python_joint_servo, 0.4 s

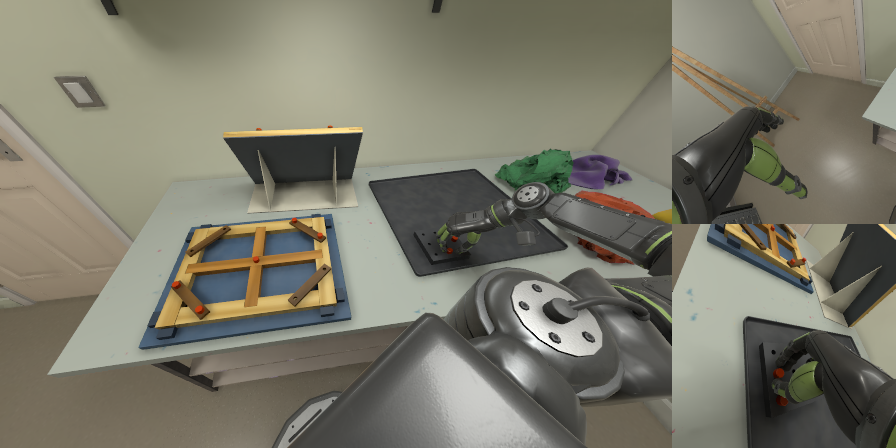R joints 91 126 -108 99 122 -56 -71, 194 -564 42, -1 0 -100, 87 49 -1, 19, tips 15 29 124, 24 64 125, 6 64 125, -10 40 66, -22 39 60. L joints 34 114 10 112 99 -100 52, 296 448 422, 0 0 -100, -82 -57 0, 96, tips 15 12 123, 21 -106 124, 4 -106 125, -13 -107 122, -28 -104 102. Torso joints 377. Base. Head -38 45. Camera 82 -51 548, 56 -44 -71, -62 -78 0
right.servo_j([1.594, 2.199, -1.889, 1.736, 2.136, -0.979, -1.241])
right.gripper.move(0.019)
right.move_thumb(0.015, 0.029, 0.124)
right.move_index(0.024, 0.064, 0.125)
right.move_middle(0.006, 0.064, 0.125)
right.move_ring(-0.010, 0.040, 0.066)
right.move_little(-0.022, 0.039, 0.060)
left.servo_j([0.596, 1.994, 0.182, 1.960, 1.725, -1.747, 0.907])
left.gripper.move(0.096)
left.move_thumb(0.015, 0.012, 0.123)
left.move_index(0.021, -0.106, 0.124)
left.move_middle(0.004, -0.106, 0.125)
left.move_ring(-0.013, -0.107, 0.122)
left.move_little(-0.028, -0.104, 0.102)
torso.move(0.377)
base.move(0.000, 0.000, 0.000)
head.move(-0.670, 0.786)

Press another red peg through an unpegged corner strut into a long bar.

right.servo_j([1.597, 2.197, -1.900, 1.735, 2.135, -0.972, -1.246])
right.gripper.move(0.005)
right.move_thumb(0.015, 0.036, 0.124)
right.move_index(0.024, 0.057, 0.125)
right.move_middle(0.006, 0.056, 0.125)
right.move_little(-0.021, 0.039, 0.059)
